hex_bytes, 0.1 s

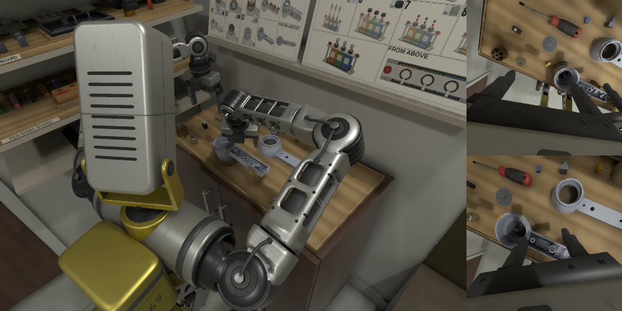R -13 560 684, 7 92 38, 98 1 -20, 67. L -132 482 804, 0 100 0, 82 0 -57, 110. Base. Camera 683, -6 67 74, 100 9 0

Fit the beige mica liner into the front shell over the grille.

8569398617B38158A1639800800800800800800000800800800
